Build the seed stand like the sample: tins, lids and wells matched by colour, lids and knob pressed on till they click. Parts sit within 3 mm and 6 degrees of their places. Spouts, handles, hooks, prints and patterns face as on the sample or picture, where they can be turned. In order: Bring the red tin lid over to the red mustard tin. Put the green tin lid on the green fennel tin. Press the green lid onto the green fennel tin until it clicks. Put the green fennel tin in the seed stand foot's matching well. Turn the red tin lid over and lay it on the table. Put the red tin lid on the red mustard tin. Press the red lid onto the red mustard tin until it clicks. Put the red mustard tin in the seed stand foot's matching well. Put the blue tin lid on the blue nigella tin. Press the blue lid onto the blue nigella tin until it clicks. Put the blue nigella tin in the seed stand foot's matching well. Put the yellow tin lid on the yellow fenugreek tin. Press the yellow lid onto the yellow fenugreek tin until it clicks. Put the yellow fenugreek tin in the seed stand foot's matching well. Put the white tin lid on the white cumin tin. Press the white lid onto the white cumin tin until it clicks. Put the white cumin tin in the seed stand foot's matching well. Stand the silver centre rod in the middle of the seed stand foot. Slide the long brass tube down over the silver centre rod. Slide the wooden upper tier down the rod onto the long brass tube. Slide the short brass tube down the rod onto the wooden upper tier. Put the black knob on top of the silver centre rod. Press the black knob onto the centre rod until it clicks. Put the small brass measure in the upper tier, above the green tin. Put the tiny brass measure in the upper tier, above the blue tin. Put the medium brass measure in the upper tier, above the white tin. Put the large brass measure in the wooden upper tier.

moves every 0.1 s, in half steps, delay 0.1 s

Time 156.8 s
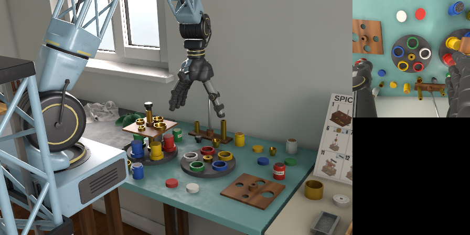C521 R514611568500600500421500561152t500408676i530590678m500590678r470590678e476463492

hold
R498498497500502500500t500503500i500497500m500497500r500497500
R493496495500504500500t500507500i500493500m500493500r500493500
R484506487500512500500t500510500i500490500m500490500r500490500
R471526477500522500500t500511500i500489500m500489500r500489500
R458554467500532500500t500509499i500489499m500489499r500489499
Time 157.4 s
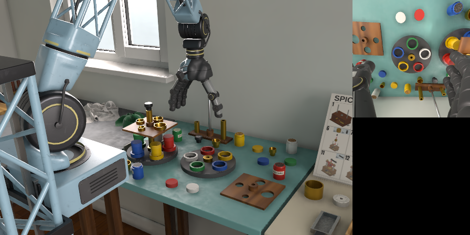C521 R512612566500600500425500566142t500416677i530581679m500581679r470581679e474462492

R445578459500540500500t500508499i500489499m500489499r500489499
R440596453500544500500t500506499i500490499m500490499r500490499
R439604452500546500500t500506500i500490500m500490500r500490500
R443610453500544500500t500507500i500489500m500489500r500489500
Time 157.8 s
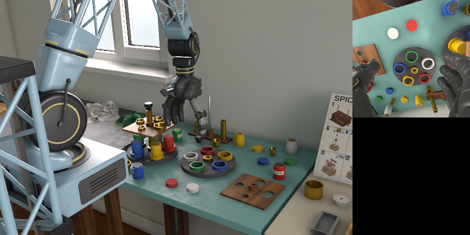C521 R502626559500600500443500582122t500424676i530569678m500569678r470569678e473463497

R445612457500542500500t500508500i500488501m500488501r500488501
R452610462500536500500t500509500i500488500m500488500r500488500
R462600471500526500500t500510500i500488500m500488500r500488500
R477580480500516500500t500510500i500488500m500488500r500488500
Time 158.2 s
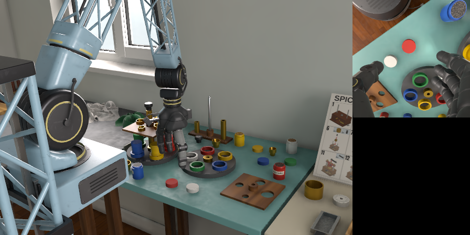C521 R491649550500600500470500595101t500432676i530556678m500556678r470556678e474471512

R488556492500508500500t500510500i500495500m500495500r500495500
R496530495t500510500i500495500m500495500r500495500
Rt500510500i500496500m500496500r500496500
Rt500510500
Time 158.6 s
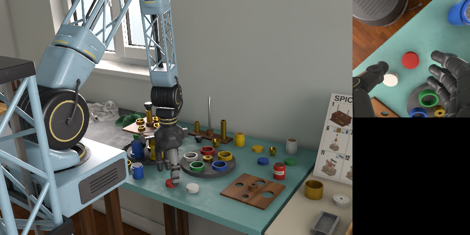C521 R488661547500600500478500598081t500442676i530547678m500547678r470547678e476480523

Rt500500499i500499500m500499500r500499500
Rt500509499i500494499m500494499r500494499
R500500500t500502500i500499500m500499500r500499500
R500506500t500505500e495506504
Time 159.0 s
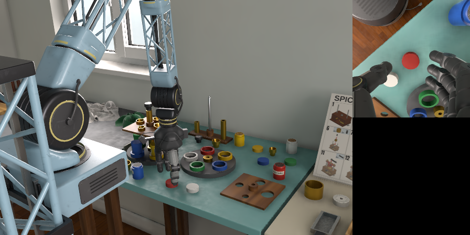C521 R488661547500600500478500597071t500449676i530543678m500543678r470543678e476480523

R500514500t500507500i500498500m500498500r500498500e495514504
R500516500t500502500i500501500m500502500r500502500e498516501
R500508500t500501500e499508498
Ri500502500m500502500r500502500e499502498
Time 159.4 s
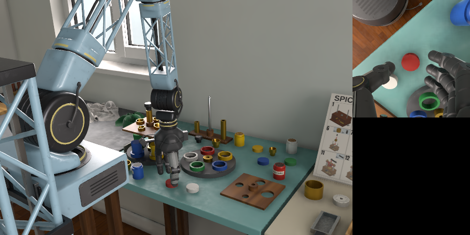C521 R488664547500600500478500597062t500455676i530541678m500541678r470541678e476482524

hold
hold
R500518497t500501500i500499500
R500532497t500504500i500496500m500496500r500496500
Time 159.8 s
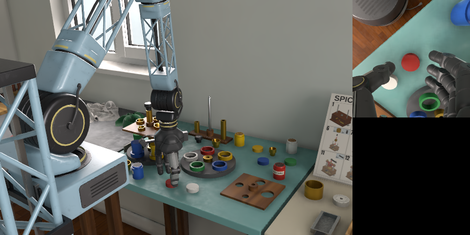C521 R488664547500600500478500597065t500455676i530543678m500543678r470543678e476482523

R502532499t500508500i500492500m500493500r500493500
R500518500t500510500i500490500m500489500r500489500
R499508498t500512500i500488500m500488500r500488500
Rt500511500i500490500m500489500r500489500
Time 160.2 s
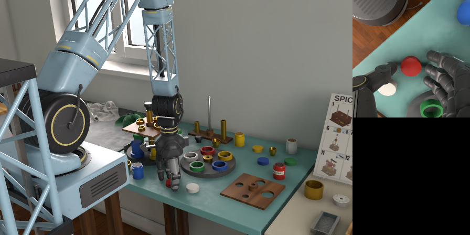C521 R488669547500600500478500597054t500460676i530537678m500538678r470538678e478486527

Rt500504499i500499500m500499500r500499500
Rt500507499i500498500m500499500r500499500
R500506503500500500500t500507499m500499500r500499500
R500504503m500498500r500499500
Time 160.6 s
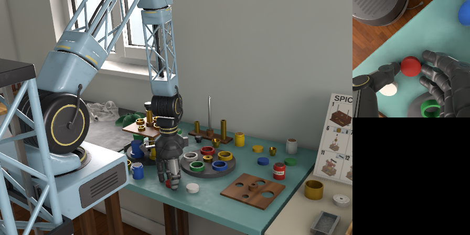C521 R488669547500600500478500597041t500466676i530529678m500530678r470530677e477486528

R504494502i500498500m500497500r500499500
R510480500t500506499i500498500r500499500
R530460502m500495499
R552448502i500498500m500493499r500498500
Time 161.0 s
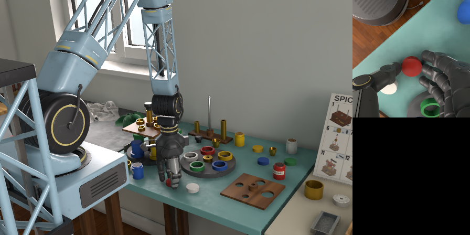C521 R489668547500600500478500597039t500469676i530527678m500531678r470529677e477485526

R582446504
R605454504
R618462504r500499500
R622472503
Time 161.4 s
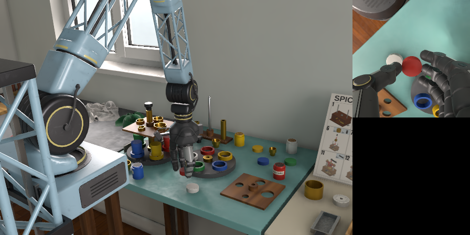C521 R504657548500600500477500597039t500469676i530526678m500531679r470527677e483479514

R623480504
R623484504
R625488506
R623490504
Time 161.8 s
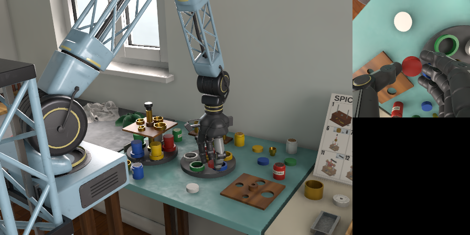C521 R529652548500600500478500597039t500469676i530525678m500531679r470526677e494482505

R625494506502502499500
R623498504
R623500504
R621504504
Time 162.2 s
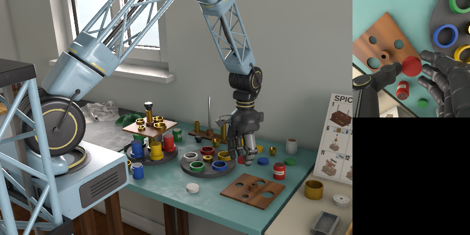C521 R555651549499600500478500598039t500469676i530525678m500531679r470526677e506489500

R611506504i500499500m500492498
R595510504
R567510503
R538510500
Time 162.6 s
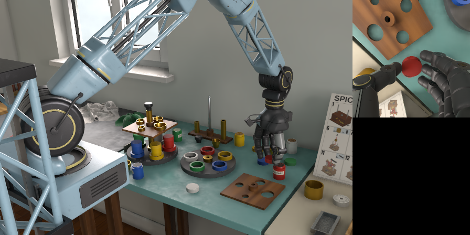C521 R578652550499600500478500598038t500469676i530525678m500531679r470526677e517500498

R516506500
hold
hold
R498500501
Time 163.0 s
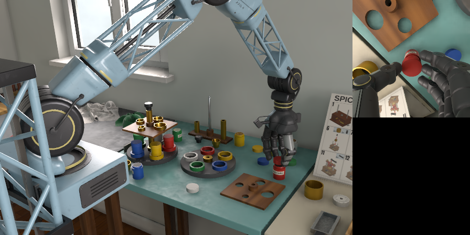C521 R583653550500600500478500598038t500469676i530525678m500531679r470526677e519503498

hold
R501504502
R501506502
R501510502
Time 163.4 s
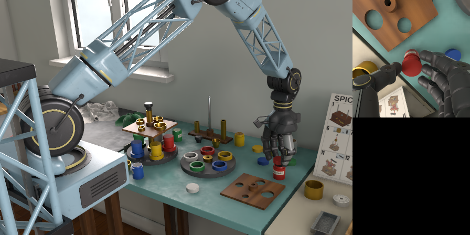C521 R583654550500600500478500598038t500469676i530525678m500531679r470526677e519503498

R500512500
R500514500
R500516500
hold
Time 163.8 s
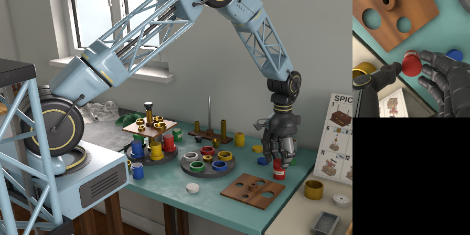C521 R583656550500600500478500598038t500469676i530525678m500531679r470526677e520505499

hold
hold
hold
R500502500t500503500m500494499
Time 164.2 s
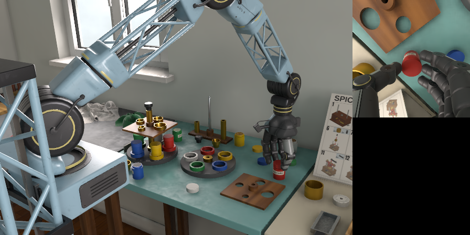C521 R583657550500600500478500598038t500469676i530525678m500531678r470526677e521506499

Rt500501500m500498500
Rt500499500m500501500
R499498498i500501500r500501500
R499488498i500502500m500501500r500502500
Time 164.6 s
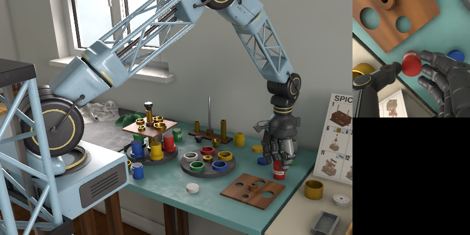C521 R583658550500600500478500598040t500468676i530525678m500531679r470526677e521506499

R500476503t500499500m500501500
R498474514t500497500i500504500m500503500r500504500
R494482528t500493499i500509500m500506499r500508500
R489492541t500494500i500510501
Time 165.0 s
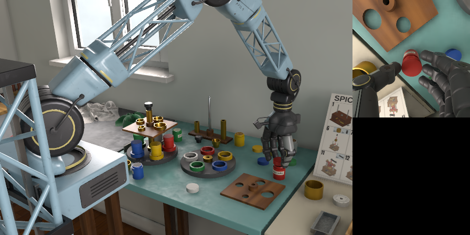C521 R583654551500600500478500598043t500467676i530527678m500533679r470528677e519504499

R489498547t500496500m500502500
R492508535i500504500
R497516515m500499500r500501501
R500522503
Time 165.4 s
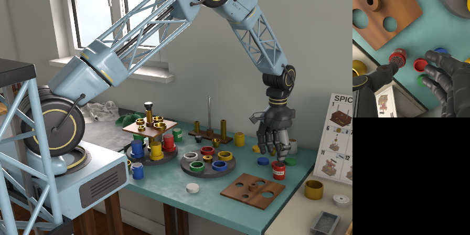C521 R581653559500600500478500598052t500462676i530536678m500538678r470535677e518505503

R499524498
R499524498
R500526497500500500500
R500526497
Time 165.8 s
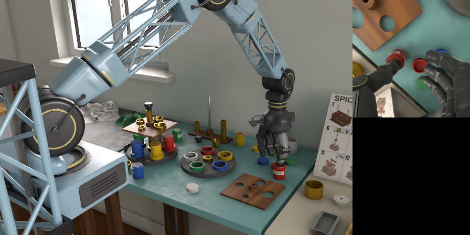C521 R581656560501600500478501598051t500462675i530536678m500537678r470536678e519507505

R499522498t500498501
R498508501t500497502
R500494500
R501482492t500497502
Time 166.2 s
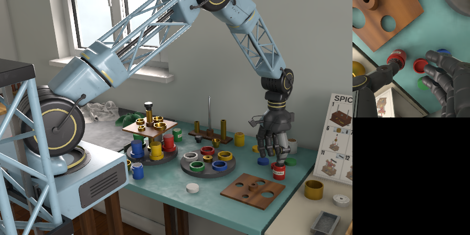C521 R581657560501600498479503598050t500463675i530536678m500537678r470536678e518508506

R504474479
R507480464t500501500
R510494454
R510514461
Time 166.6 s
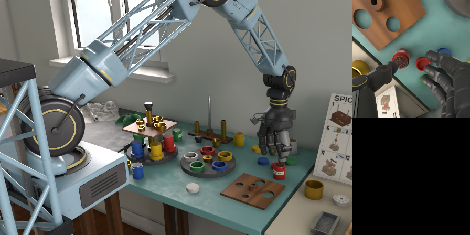C521 R582653556500600500478500598053t500460677i530536678m500537678r470536678e518504502

R505528478
R501534494
R500530497
R499518498
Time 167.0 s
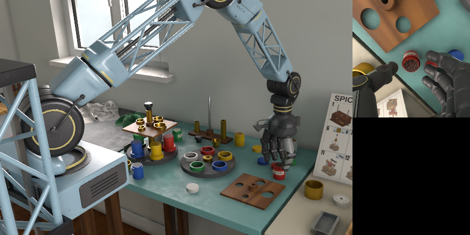C521 R583658551500600500478500598052t500461676i530536678m500537678r470536678e520506499

R500508500
hold
hold
R501486502500498500500t500499499i500502500m500501500r500502499
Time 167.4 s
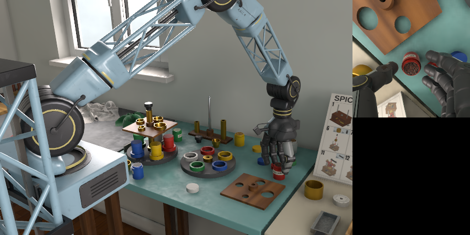C521 R583660550500600500478500598052t500461676i530536678m500537678r470536678e521507500

R506472508500496500500t500495499i500505500m500505500r500505499
R516464523500490500500t500493500i500507500m500507500r500507500
R527474540500484500500
R544496565500474500500
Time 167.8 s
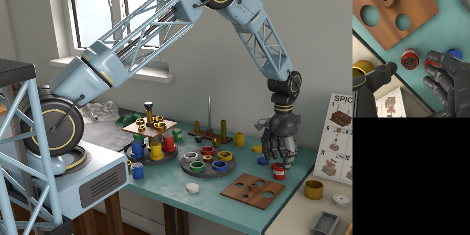C521 R585655552500600500475500597059t500458676i530540678m500540678r470540678e520506499

R557518582500468500500m500501500
R560538585500466500500
R551548577500470500500
R534542552502478499500
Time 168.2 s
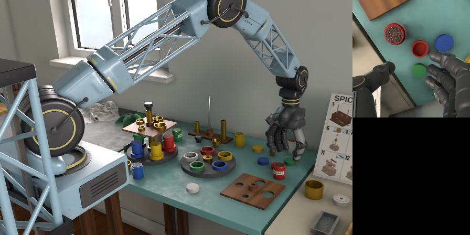C521 R595658567500600500456500590065t500455676i530543678m500543678r470543678e526520505

R519530531500488497500
R509516511
R502506503502498499500
hold
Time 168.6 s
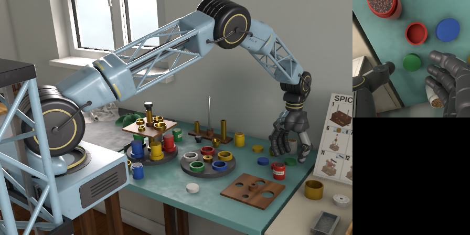C521 R600664575500600499446501584065t500454676i530543678m500543678r470543678e529532510

hold
hold
hold
R499514498t500504500i500497500m500497500r500496500
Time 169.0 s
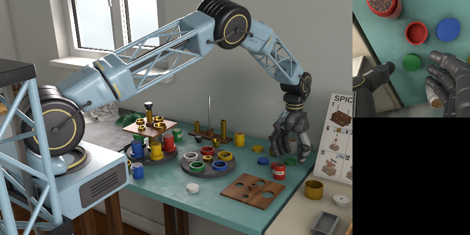C521 R600664575500600500446500584065t500454676i530543678m500543678r470543678e529532510

R497528500t500507500i500493500m500493500r500493500
R497530500t500510500i500490500m500490500r500490500
R500516500t500512500i500488500m500488500r500488500
R500504500t500512500i500488500m500489500r500489500
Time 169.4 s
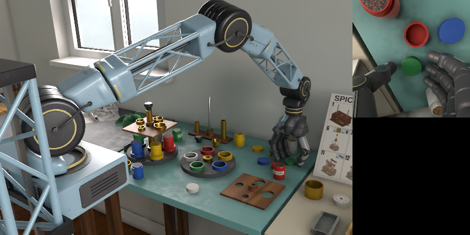C521 R600669575500600500446500584055t500459676i530538678m500538678r470537678e530534510

R500504500t500504499i500499500m500499500r500498500
Rt500507498i500498499m500498499r500497499
Rm500498499
Rt500506499i500497500m500495500r500498500
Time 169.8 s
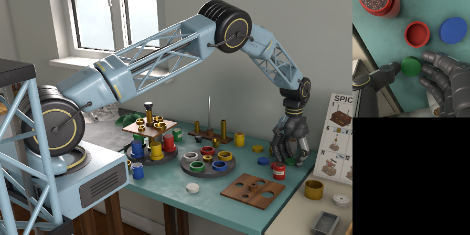C521 R600669575500600500446500584041t500467676i530531678m500531678r470529678e530534510

R498500501i500498500m500495500r500498500
R496490501m500496500
R490476503t500505499i500499500m500495499r500498500
R473454508500502500500i500499500m500494499
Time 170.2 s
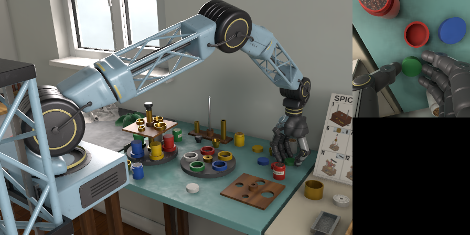C521 R600668575500600500446500584039t500469676i530528677m500532678r470527678e530534510

R450440517500504500500
R419438526500504500500
R396446536498506501500
R385458542498508501500t500505499i500499500m500493498r500499500
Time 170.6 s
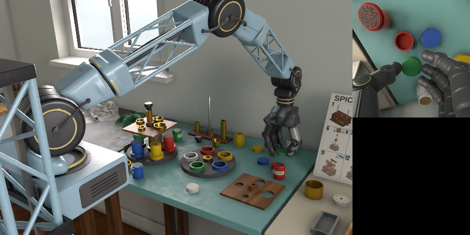C521 R587657579501600500448500585039t500469676i530527677m500532679r470526678e521517512

R382470547498508501500
R382478550500508500500
R383482555500506500500
R384486559498508501500
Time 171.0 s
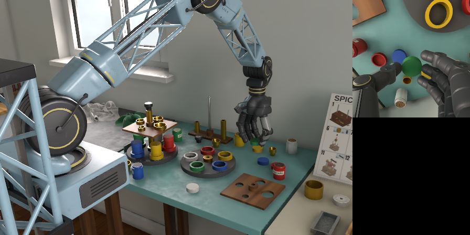C521 R566651588501600500453500588039t500469676i530527677m500532678r470525678e512508517

R386492562498508501500
R387494567501508502500
R388496568501506502500e451490541
R391500571498508501500e452500546
